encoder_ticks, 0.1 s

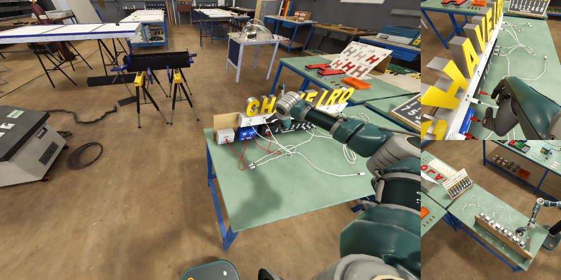R joints 80 66 -87 82 56 -69 130, 641 -451 197, 51 25 -82, -2 -95 -30, 10, tips 17 29 106, 17 66 108, 6 43 74, -10 40 66, -22 39 60. Torso joints 767. Base. Head -11 46. Camera 134 -21 669, 68 -14 -72, -20 -98 0
2962,2794,1059,2983,2689,1265,3524,10,17,29,106,17,66,108,6,43,74,-10,40,66,-22,39,60,767,0,0,2048,1918,2569

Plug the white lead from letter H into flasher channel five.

2959,2861,1057,3088,2681,1248,3558,10,17,29,106,18,66,108,6,44,74,-10,40,66,-21,39,59,765,0,0,2048,1918,2569
